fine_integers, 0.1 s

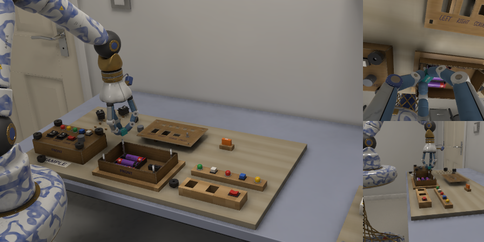R 457 -58 110, -3 -5 -100, -38 -92 6, 12, tips 0 -6 145, 16 8 146, -16 8 146. Base. Camera -603 -881 766, 78 45 -44, 47 -88 -7
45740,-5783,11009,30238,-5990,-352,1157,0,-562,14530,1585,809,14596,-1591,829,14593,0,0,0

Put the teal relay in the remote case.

43028,-10348,11089,28137,-12209,-735,0,0,20,14235,527,349,14112,-506,326,14088,-2,-10,0
